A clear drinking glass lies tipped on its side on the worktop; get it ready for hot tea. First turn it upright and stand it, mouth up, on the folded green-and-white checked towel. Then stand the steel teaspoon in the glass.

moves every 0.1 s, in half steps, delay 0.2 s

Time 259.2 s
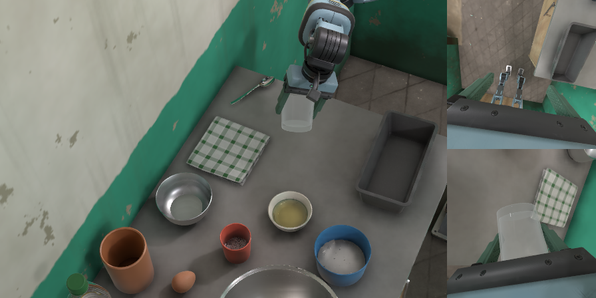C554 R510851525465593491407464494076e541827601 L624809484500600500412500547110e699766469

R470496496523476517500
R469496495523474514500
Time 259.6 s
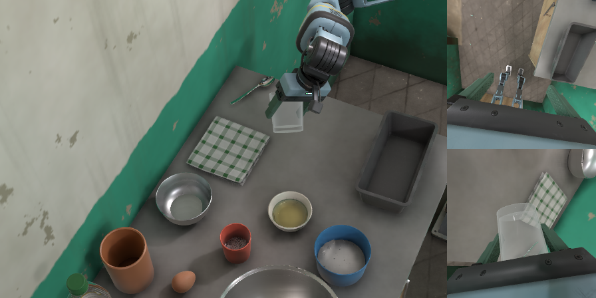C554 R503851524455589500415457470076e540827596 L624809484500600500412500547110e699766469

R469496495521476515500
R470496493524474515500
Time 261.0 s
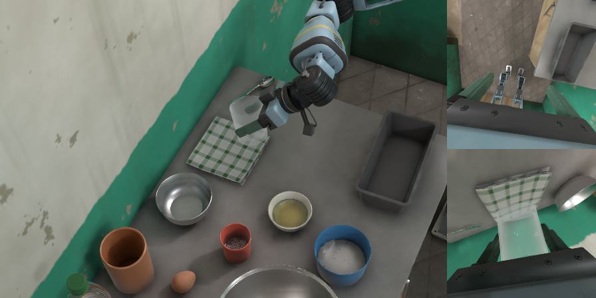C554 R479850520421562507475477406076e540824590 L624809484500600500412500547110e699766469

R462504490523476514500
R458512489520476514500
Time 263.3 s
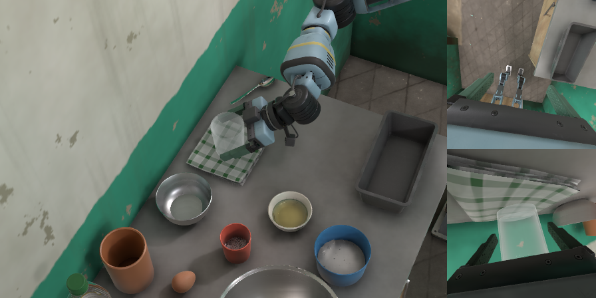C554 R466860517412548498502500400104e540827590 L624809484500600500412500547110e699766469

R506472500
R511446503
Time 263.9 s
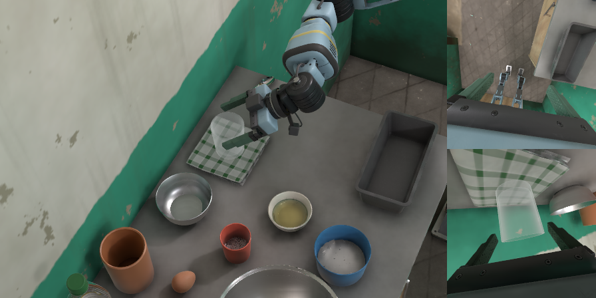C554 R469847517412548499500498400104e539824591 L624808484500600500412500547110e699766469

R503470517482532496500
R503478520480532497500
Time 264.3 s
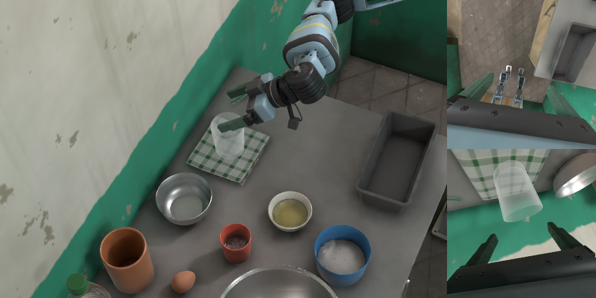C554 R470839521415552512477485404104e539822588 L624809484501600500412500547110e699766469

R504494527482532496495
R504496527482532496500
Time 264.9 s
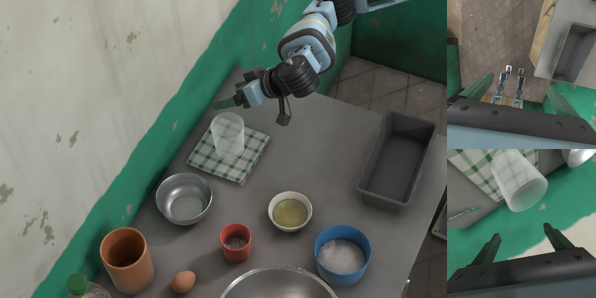C554 R471837530425560530444467424089e539821584 L624809484500600500412500547110e699766469

R504504527482532496494
R504506527482532496500
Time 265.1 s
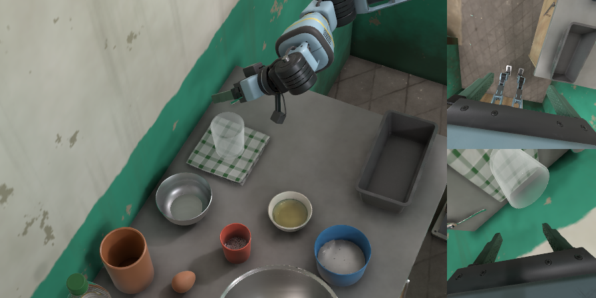C554 R472837533430563534435463434084e539821584 L624808484500600500412500547110e699766469

R506506525482532496495
R507506527482532496500
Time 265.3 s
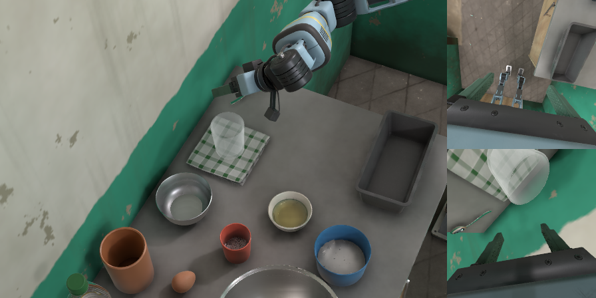C554 R472837536436567537426459446078e539821583 L624809484500600500412500547110e699766469

R506506525480532497494
R504508527480532497500
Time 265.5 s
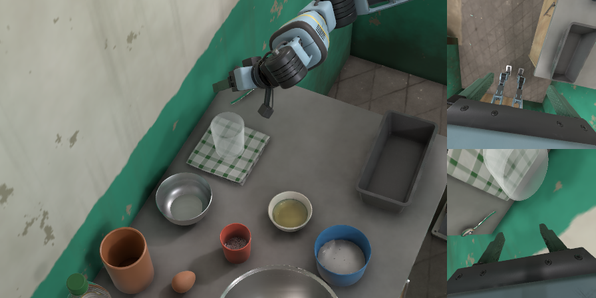C554 R473838539442571540420457458073e540821583 L624809484500600500412500547110e699766469

R506508525482532496495
R506508525482532496500e496486510
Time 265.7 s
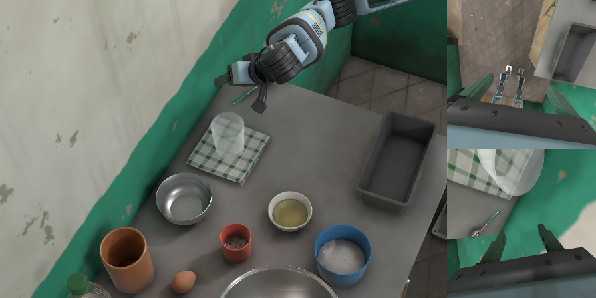C554 R474839542447574541415455472067e540821583 L624809484500600500412500547110e699766469

R507508524482532496494e493476518
R506508525482532496500e494478520
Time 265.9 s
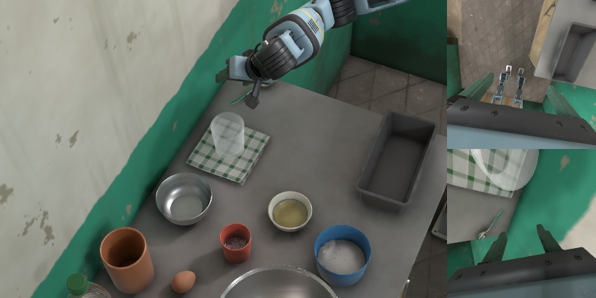C554 R475840545454578542412455486062e540821583 L624809484500600500412500547110e699766469

R506510523479532496495e496484518
R506510520479530496500e497488520
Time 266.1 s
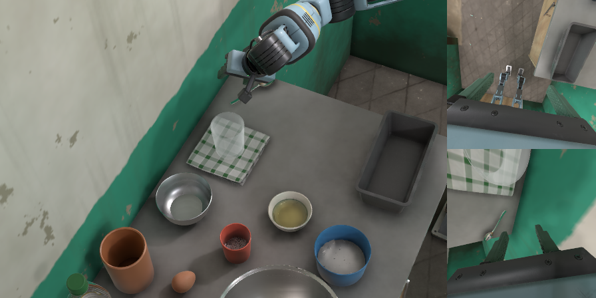C554 R475841548460582542410456500056e539819585 L624809484500600500412500547110e699766469

R506514523482530496494e497492520
R506516520482532496500e499500516
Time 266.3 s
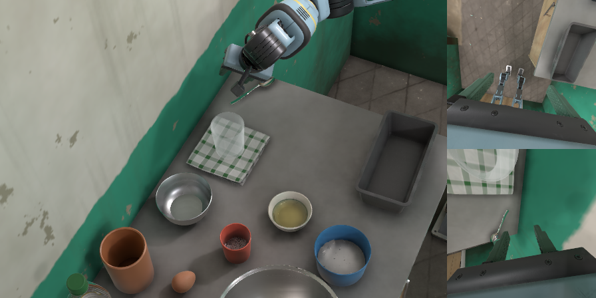C554 R476842550466586539411458515051e538817587 L624808484500600500412500547110e699766469

R504516518482532496495
R506518517480532494500
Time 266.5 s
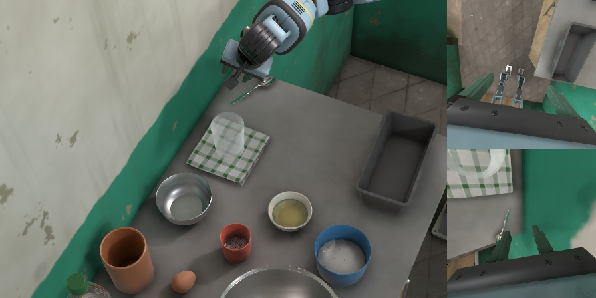C554 R477843552472589537412461528045e538816589 L624809484500600500412500547110e699766469

R506520514479532496494
R504522513480532497500
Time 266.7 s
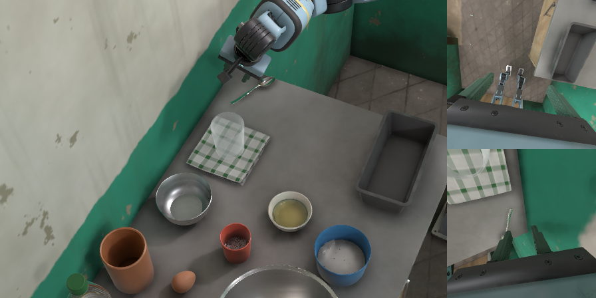C554 R477845554478592534416465541040e538817591 L624809484500600500412500547110e699766469

R504522510482532496496
R504526507482532496500
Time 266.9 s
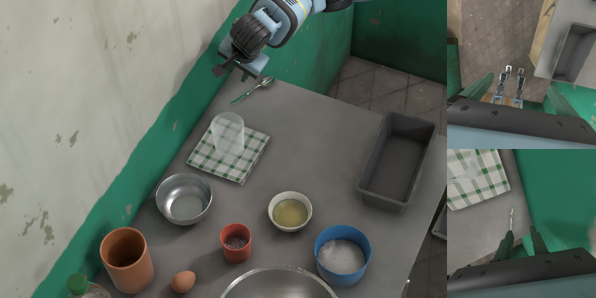C554 R478848556483594528422470554034e538817593 L624808484500600500412500547110e699766469

R503530506480530497500
R503536506480530497500
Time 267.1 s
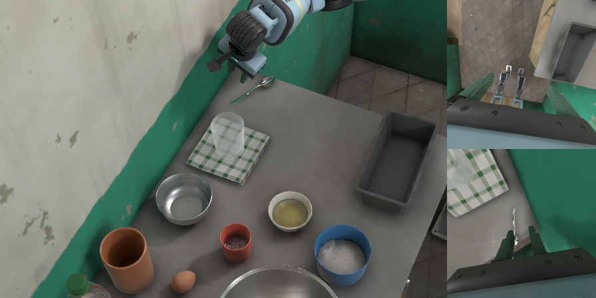C554 R478850557488596524429475565030e538818594 L624808484500600500412500547110e699766469

R503544503482528496500
R503546500489518497500
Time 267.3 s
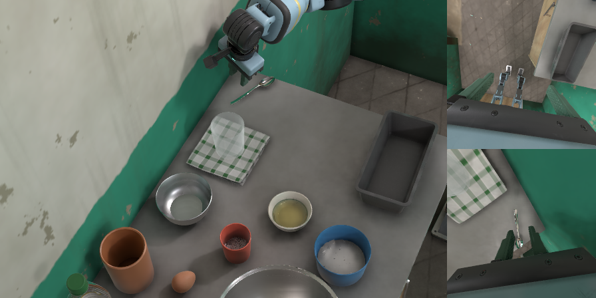C554 R479853557491598517437481575030e539820597 L624809484500600500412500547110e699766469

R501542499496508499500
R500524500
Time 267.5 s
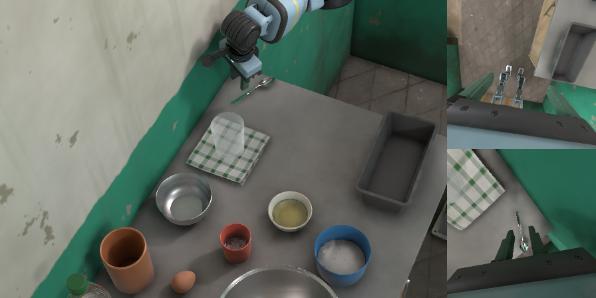C554 R479859558494599512444487582030e539821599 L624808484500600500412500547110e699766469

R500508500
hold
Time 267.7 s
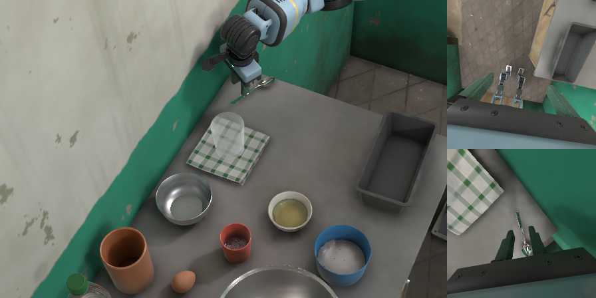C554 R479863557495599511446488583030e539823600 L624809484500600500412500547110e699766469

R500500500500500500500
R500502500
R500510500
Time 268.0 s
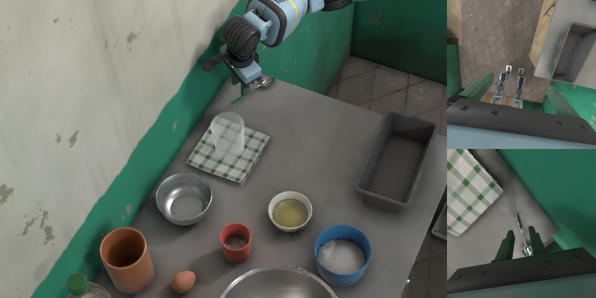C554 R479863557495599511446488583030e539823600 L624808484500600500412500547110e699766469

R500522500
R501536501
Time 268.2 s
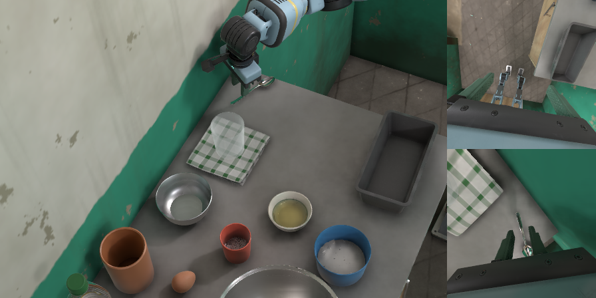C554 R479863557495599511446488583030e539824600 L624809484500600500412500547110e699766469

R501544501
R500538503
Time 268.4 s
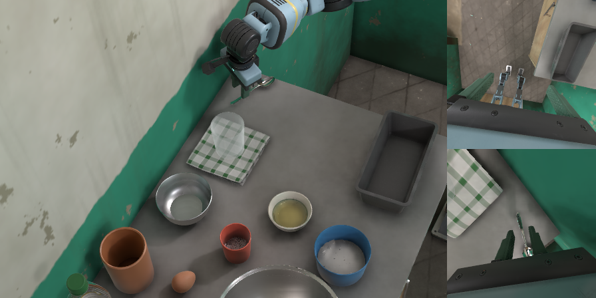C554 R479866557495599511446488583030e540824600 L624808484500600500412500547110e699766469

R500528503
R501518501
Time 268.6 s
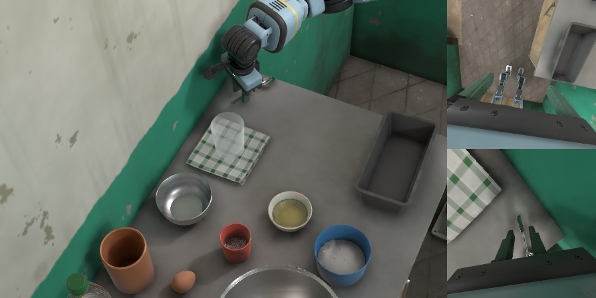C554 R479871558495599511446488583030e540826601 L624809484500600500412500547110e699766469

R500512500
R500512500501500499470
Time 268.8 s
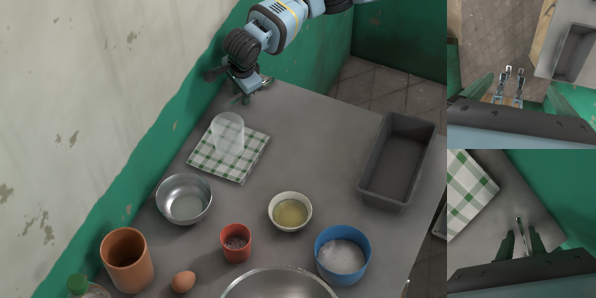C554 R479873558494599511446488583030e540827601 L624808484500600500412500547110e699766469

hold
R500512503
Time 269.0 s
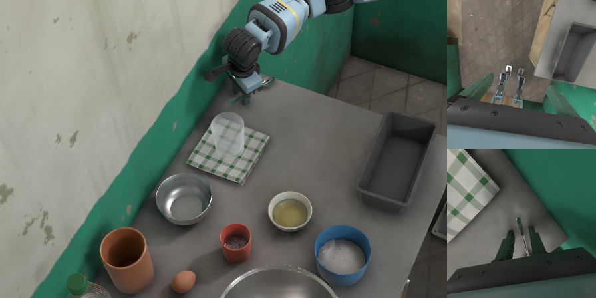C554 R479873558494599510446488583030e540827601 L625808484500600500412500547110e699766469

hold
hold
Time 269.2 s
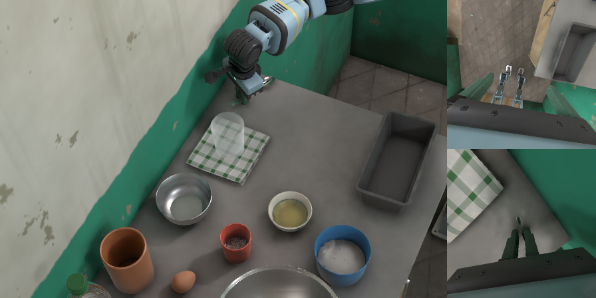C554 R480874557495599510446489583008e540827601 L625809484500600500412500547110e699766469

hold
hold
